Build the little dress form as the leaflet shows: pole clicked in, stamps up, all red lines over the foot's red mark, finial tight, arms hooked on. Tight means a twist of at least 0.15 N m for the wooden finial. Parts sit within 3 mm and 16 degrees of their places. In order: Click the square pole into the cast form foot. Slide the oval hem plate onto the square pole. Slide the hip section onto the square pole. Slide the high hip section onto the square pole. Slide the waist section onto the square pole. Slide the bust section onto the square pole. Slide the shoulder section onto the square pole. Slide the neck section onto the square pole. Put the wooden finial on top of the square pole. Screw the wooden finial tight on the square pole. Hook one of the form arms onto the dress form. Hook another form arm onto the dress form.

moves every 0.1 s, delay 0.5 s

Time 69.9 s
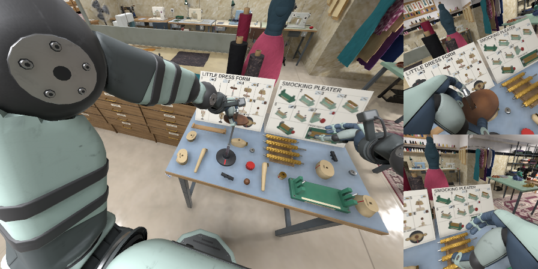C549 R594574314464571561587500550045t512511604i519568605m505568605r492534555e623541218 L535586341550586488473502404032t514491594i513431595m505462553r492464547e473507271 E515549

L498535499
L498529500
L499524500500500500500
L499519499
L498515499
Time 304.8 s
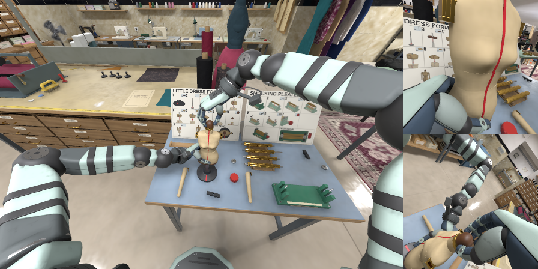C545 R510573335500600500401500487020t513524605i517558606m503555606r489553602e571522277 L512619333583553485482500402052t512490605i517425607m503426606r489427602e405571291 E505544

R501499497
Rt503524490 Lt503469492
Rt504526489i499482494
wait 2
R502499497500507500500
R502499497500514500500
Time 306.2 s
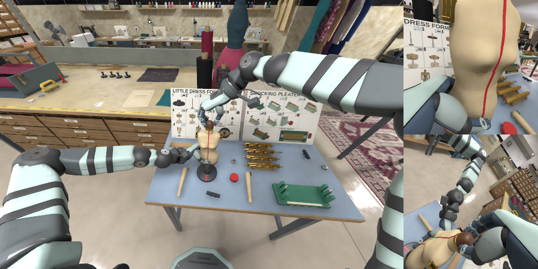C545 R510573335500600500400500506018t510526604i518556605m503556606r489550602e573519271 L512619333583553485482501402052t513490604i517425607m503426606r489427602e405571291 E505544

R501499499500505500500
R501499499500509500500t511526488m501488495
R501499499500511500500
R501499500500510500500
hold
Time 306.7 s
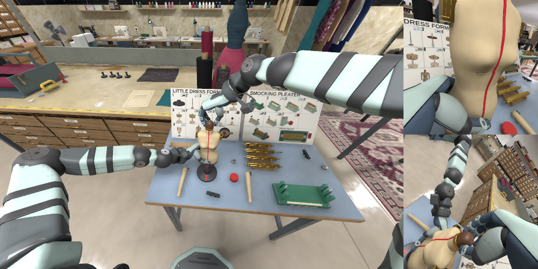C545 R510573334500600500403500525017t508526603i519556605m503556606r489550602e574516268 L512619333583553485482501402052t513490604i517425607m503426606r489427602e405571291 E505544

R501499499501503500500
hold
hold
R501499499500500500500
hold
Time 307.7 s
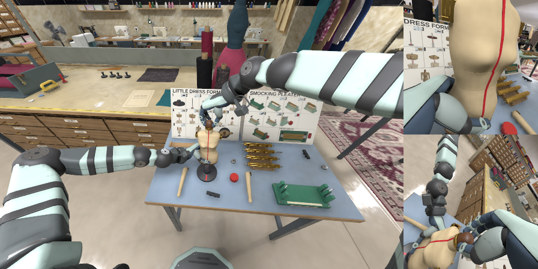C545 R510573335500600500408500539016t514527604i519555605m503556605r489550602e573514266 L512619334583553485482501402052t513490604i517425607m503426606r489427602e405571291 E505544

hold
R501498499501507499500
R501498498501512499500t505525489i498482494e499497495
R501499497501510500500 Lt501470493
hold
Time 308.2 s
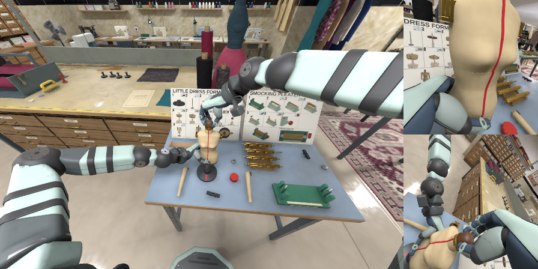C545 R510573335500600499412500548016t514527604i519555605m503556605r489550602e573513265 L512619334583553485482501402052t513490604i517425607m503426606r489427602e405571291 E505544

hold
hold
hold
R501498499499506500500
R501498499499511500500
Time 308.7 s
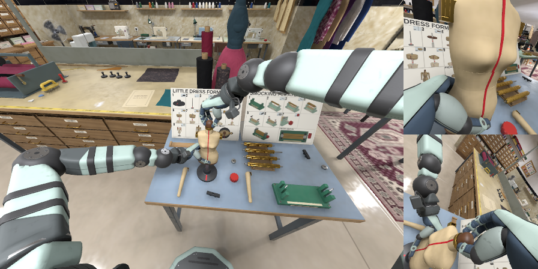C545 R510573335500600501418500557016t514526604i520555605m503556605r489550602e573512263 L512619334583553485482501402052t512490604i517425607m503425606r489426602e405571291 E505544

hold
hold
R501499499500501500500
hold
hold
R501498498501507499500
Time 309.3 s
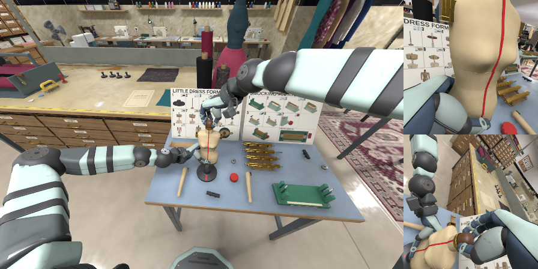C545 R510573335500600500424500565016t513526604i520555605m503556605r489550602e572512261 L512619334583553485482500402052t512490604i517425607m503426606r489426602e405571291 E505544

R502498498501512499500
R501499498500509500500
R501499498500504500500
Rt508525488i497482493m501487494
R502498499
hold
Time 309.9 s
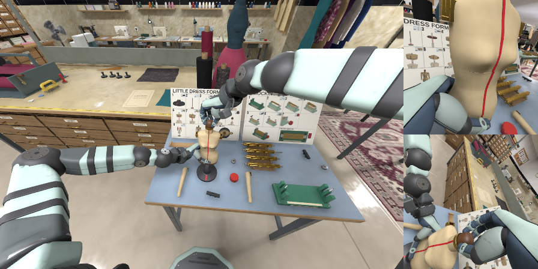C545 R510573335500600500430500571016t513526604i520555605m503556605r489550602e571510260 L512619333583553485482500402052t512490604i517425607m503425606r489426602e405571291 E505544

hold
Rt504520492i498487495m501490496
Rt501507498i499496499m501497499
Rt500499500i500501500m500501500
Rr500501500
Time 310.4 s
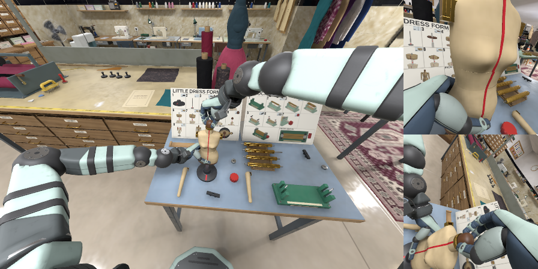C545 R510572335500600500432500573016t514526604i519554605m502556605r489550602e570510259 L512619334583553485482500402052t512490604i517425607m503425606r489426602e405571291 E505544

Rr500502500
Rt500500499i500500499m500501500
Rt500498500i500502500m500503500r500504500
Rt499492500i499506499m500507499r500509500
Rt499489501i499509500m501508500r500513500
Rt499492501i498507500m501505500
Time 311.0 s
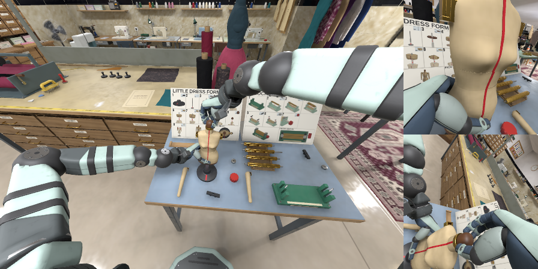C545 R510572335500600500432500573021t515524604i519557606m502557606r489550602e570510260 L512619334583553485482500402052t512490604i517425607m503425606r489426602e405571291 E505544

R501500498i499502500
Rt499499500
hold
hold
hold
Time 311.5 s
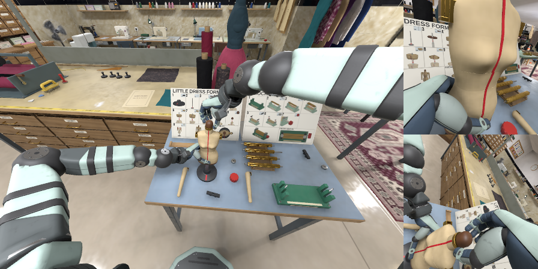C545 R510572335501600500432500573036t514516604i518565605m503564605r489562602e570510260 L512619334583553485482500402052t512490604i517425607m503426606r489426602e405571291 E505544

hold
Lt501484498i500505500m500508499r500503500
Lt501500500i500500501m500501500r500501500
Lt500501500i500499500m500499500r500499500
hold
Lt500499500i500501500m500499500r500498500
Lt500499500m500498500r500498500
Lt500502500i500496499m500495500r500495500
Lt501508500i500492498m500492500r500492500
Lt501515499i500489497m500490500r500490500
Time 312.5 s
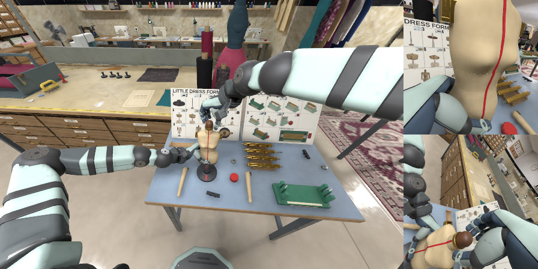C545 R510572335501600500432500573039t513514604i518565605m503565605r489566602e570510259 L512619334583553485482500402057t512493604i517422607m503425606r489426602e405571291 E505544

Lt501512499i501488496r500492500
Lt500505499r500497499
Li500498499m500500499
Lt500499500
Lt500500501m500501500
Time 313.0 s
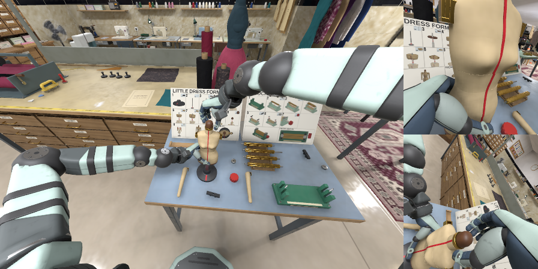C545 R510572335501600500432500573039t513514604i518565605m503565605r489566602e570510259 L512619334583553485482500402069t512499605i517418606m503418606r489419603e405571291 E505544

Li500498499
hold
hold
R501490499t500499500 L491496501
R501481498 L481492503
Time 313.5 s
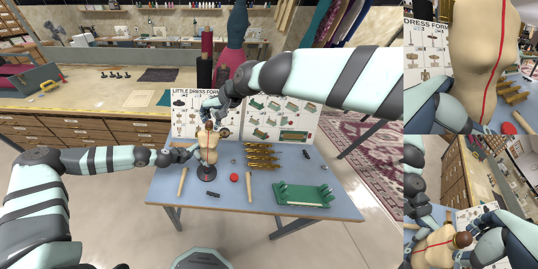C545 R510572335501600500432500573039t513514604i518565605m503565605r489566602e570510259 L512619334583553485482500402081t513507604i517413605m503414605r489414602e405571291 E505544

R503476495500504502500 L469488505500501500500
R507477493499508504500 L463488507500502501500i500497499
R513485493499512506500 L466496508502507504500i500498499
R517495496499514508500 L475505508504513506500i500499500
R522502499498516509500 L483509505505516507500
R524504500498516510500 L487508500505517508500i501500500
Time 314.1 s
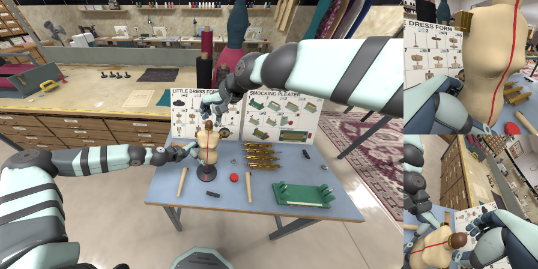C545 R511566334500600500433500575040t513513604i518565605m503565605r489566602e570509257 L504616335583553485482500402081t513507604i517414605m503414606r489414602e400570286 E505544

R525504500498516510500 L489503494506517509500i500501500
R527505500498516510500 L488499489507516509500i500501500
R528505501499516509500 L488496485508515508500
R529506502499516509500e525510498 L488496483508515508500
R530506503499516510500e531516501 L489495482509515508500
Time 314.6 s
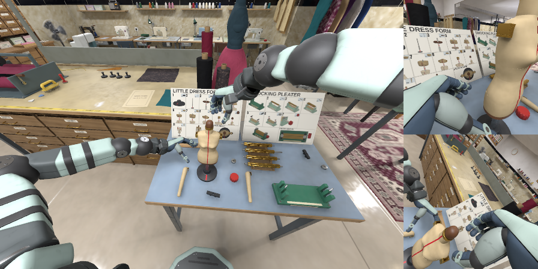C545 R518563333487599499452495588040t513513604i518565605m503565605r489566602e577509253 L492618338575561473464503407081t513507604i517413605m503414606r489414602e396568282 E505544

R531507503499516510500e534521502 L489494482509515508500
R532507502499516510500e533523502 L489494481509515508500
R531506501500516510500e530522499 L489495480509515508500
R531507500500516510500e528522498 L489497479510515508500
R531507499500516509500e525522496 L489498479510515508500e497495493
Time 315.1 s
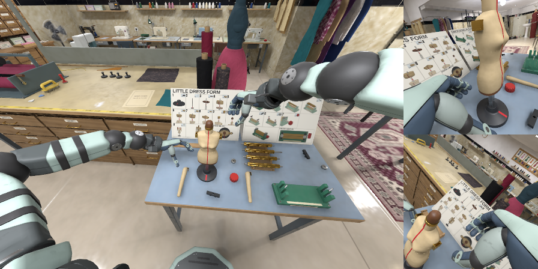C545 R531566335470595502481491598040t513513604i518565605m503565605r489566602e589512250 L484618332555575464439508421080t513507604i518415605m503414606r489414602e396563281 E505544

R530506497500516509500e523522495 L490501480510515507500
R529506496500516509500e521522494 L491505482510514507500
R528505495501516509500e520522493 L492509483510514507500
R528506493501516508500e519523493 L493512484510515506500
R527505491501517508500e517522493 L494516486511515506500
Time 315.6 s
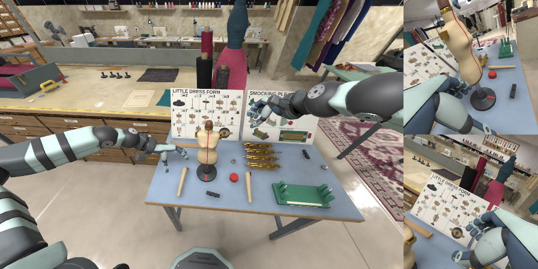C545 R547570337455588513512492599040t513513604i518565605m503565605r489566602e606523249 L477616322534588466419509443080t513507604i518415605m503414606r489414602e393558276 E505544

R526505490501517508500e515521492 L495520487511515506500
R524504489502517507500e512519492 L496522488511515505500
R523504487502517506500e510517493 L496524489510515505500
R520503487502517505500e507510494 L497523491510514505500
R517502488502516505500 L498520493509514504500
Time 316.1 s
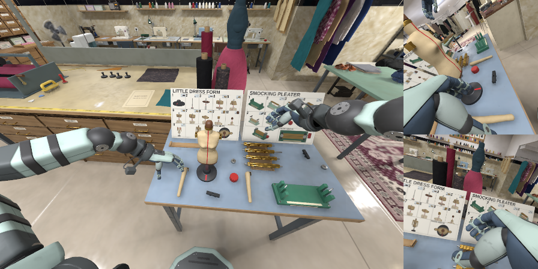C545 R562573335448580528541495591040t513513604i518565605m503565605r489566602e617535245 L472621313516596477406508468080t513507604i518415605m503414606r489414602e392556273 E505544

R511501491502513504500 L499513496508511503500
R506501494501509502500 L499508497506508502500
R502500497500505501500
R500499498500502500500
L500499499500500500500
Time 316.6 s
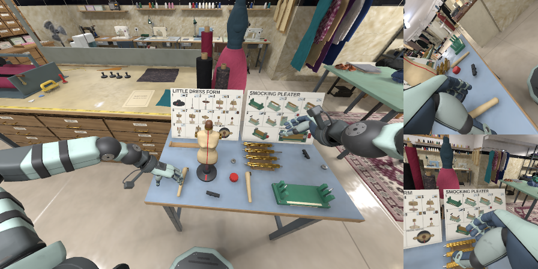C545 R574575330450573547567499574040t513513604i518565605m503565605r489566602e624545241 L470633309502600493400502494080t513507604i518415605m503414606r489414602e393557275 E505544

hold
R500500499
hold
hold
Lt500501500i501499500m501500500r500507501
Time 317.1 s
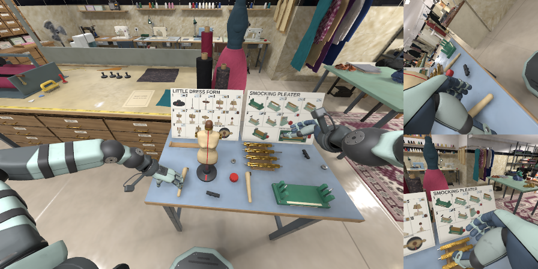C545 R577575329453571553575500566040t513513604i518565605m503565605r489566602e624544240 L470636308500600500400500504080t513507604i518415605m503414606r489414602e394556277 E505544

Lt500502500i502497500m501498500r500526496
Lt500503499i502497499m502497499r502548476
Lr502542459
Lm501498500r503523460
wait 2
Lr500500497
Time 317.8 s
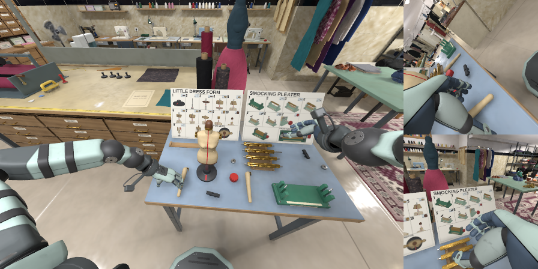C545 R577575329454571553575500566040t513513604i518565605m503565605r489566602e623544240 L470636308500600500400500504081t513508604i519412605m504413606r489433600e394556277 E505544

hold
hold
hold
hold
hold
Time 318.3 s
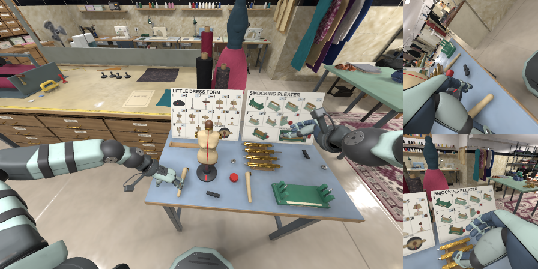C545 R577575329453571553575500566040t513513604i518565605m503565605r489566602e623544240 L470636308500600500400500504081t513510603i519415606m505410605r492466556e394556277 E505544

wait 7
L505503503500501500500t500492501i501501500m500503500
L510507507t500488501i501505500m500507500
L514510511500501500500t500487501i500508500m500510500
L515511512t500488500i500506499m500511500
L515512511t500489500m500511500
L513512510501501500500t500489500i500504499m500511500
L509513507t500493500i500507499m500511500
L505514504t500495500i500510500m500507500
L502514501t500497500i500506500m500505500
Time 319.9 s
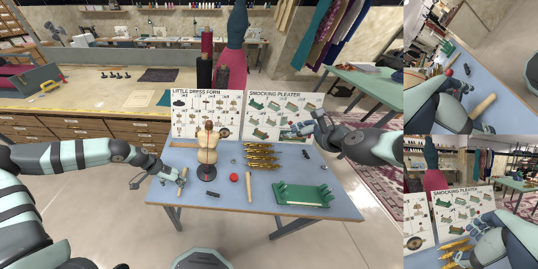C545 R577575329454571553575500566040t513513604i518565605m503565605r489566602e623544240 L473638311500600500400500506068t513500604i520421607m505417605r492466555e398557282 E505544

L500513499i500505500m500504500
L499511499t500499500i500501500m500501500
L500509499t500493499i500504499m500504499r500500499
L500508499t500501500i500501500m500501500r500500501
L500506499t500494499i500504499m500504499r500500499
